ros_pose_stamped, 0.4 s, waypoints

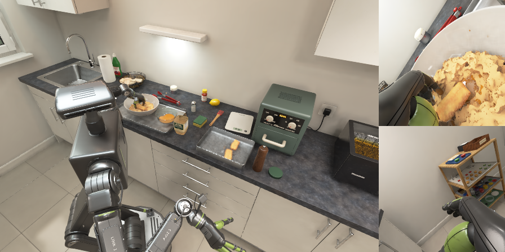R 486 -419 111, 90 -4 -43, -4 -100 0, 96, tips 15 -12 123, 21 106 124, 4 106 126, -13 107 121, -27 101 104. L 170 671 29, -10 17 -98, -83 -55 -1, 34, tips 16 -12 124, 15 -80 125, 6 -43 74, -10 -40 65, -22 -39 59. Base. Camera 233 -702 911, 18 75 -63, 97 -23 1
right_pose: {position: {x: 0.4858, y: -0.4190, z: 0.1109}, orientation: {x: 0.845, y: -0.019, z: 0.535, w: 0.011}}
right_gripper: {position: 0.0960}
right_thumb: {thumb_x: 0.0153, thumb_y: -0.0124, thumb_z: 0.1230}
right_index: {index_x: 0.0209, index_y: 0.1062, index_z: 0.1240}
right_middle: {middle_x: 0.0039, middle_y: 0.1063, middle_z: 0.1255}
right_ring: {ring_x: -0.0126, ring_y: 0.1067, ring_z: 0.1215}
right_little: {little_x: -0.0273, little_y: 0.1012, little_z: 0.1039}
left_pose: {position: {x: 0.1697, y: 0.6713, z: 0.0295}, orientation: {x: -0.877, y: 0.469, z: 0.086, w: 0.051}}
left_gripper: {position: 0.0343}
left_thumb: {thumb_x: 0.0155, thumb_y: -0.0121, thumb_z: 0.1240}
left_index: {index_x: 0.0154, index_y: -0.0796, index_z: 0.1253}
left_middle: {middle_x: 0.0062, middle_y: -0.0432, middle_z: 0.0736}
left_ring: {ring_x: -0.0098, ring_y: -0.0404, ring_z: 0.0655}
left_little: {little_x: -0.0218, little_y: -0.0394, little_z: 0.0588}
base: {forward: 0.0000, left: 0.0000, turn_left: 0.000}

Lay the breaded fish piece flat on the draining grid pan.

right_pose: {position: {x: 0.4861, y: -0.4193, z: 0.1106}, orientation: {x: 0.845, y: -0.019, z: 0.535, w: 0.011}}
right_thumb: {thumb_x: 0.0151, thumb_y: -0.0130, thumb_z: 0.1232}
right_index: {index_x: 0.0209, index_y: 0.1064, index_z: 0.1241}
right_middle: {middle_x: 0.0038, middle_y: 0.1065, middle_z: 0.1255}
right_ring: {ring_x: -0.0125, ring_y: 0.1058, ring_z: 0.1215}
right_little: {little_x: -0.0282, little_y: 0.1043, little_z: 0.1020}
left_pose: {position: {x: 0.1696, y: 0.6709, z: 0.0298}, orientation: {x: -0.878, y: 0.469, z: 0.085, w: 0.052}}
left_gripper: {position: 0.0326}
left_thumb: {thumb_x: 0.0155, thumb_y: -0.0141, thumb_z: 0.1240}
left_index: {index_x: 0.0154, index_y: -0.0801, index_z: 0.1253}
left_middle: {middle_x: 0.0062, middle_y: -0.0439, middle_z: 0.0743}
left_ring: {ring_x: -0.0098, ring_y: -0.0405, ring_z: 0.0658}
left_little: {little_x: -0.0207, little_y: -0.0394, little_z: 0.0597}
base: {forward: 0.0001, left: 0.0000, turn_left: -0.001}
